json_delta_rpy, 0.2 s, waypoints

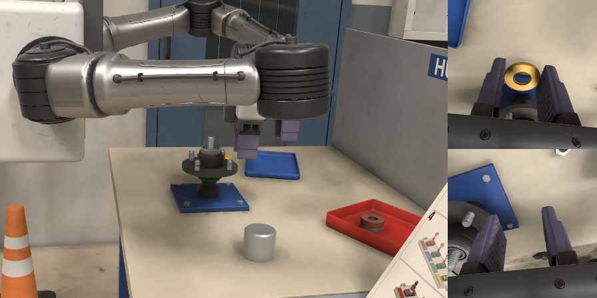R 400 -92 152, 0 1 -100, -10 -99 -1, 40. L 539 63 144, 1 0 -100, 0 -100 0, 35. Base. Camera 89 -1163 471, 23 93 -28, 97 -23 6

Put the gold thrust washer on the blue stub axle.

{"right": {"position": {"x": 13.6, "y": -37.4, "z": -30.0}, "rotation": {"roll": -0.4, "pitch": -0.3, "yaw": 3.0}}, "left": {"position": {"x": -51.4, "y": -10.1, "z": 14.0}, "rotation": {"roll": 0.0, "pitch": 0.5, "yaw": 0.0}, "grip": 0.01}}
